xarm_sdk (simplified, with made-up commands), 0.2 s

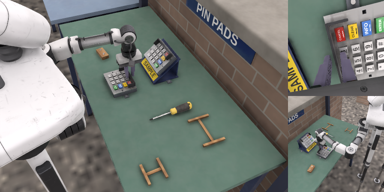R 649 216 46, -1 -2 -100, -97 26 0, 19. Base. Camera 107 -564 913, 43 53 -73, 78 -62 1
arm.set_servo_cartesian([648.8, 215.8, 46.2, 179.8, -1.0, -104.9])
arm.set_gripper_position(143)
base.move(0.0, 0.0, 0.0)

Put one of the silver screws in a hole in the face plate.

arm.set_servo_cartesian([648.6, 223.6, 60.2, 179.8, -1.0, -102.9])
base.move(-0.2, 0.2, 0.0)
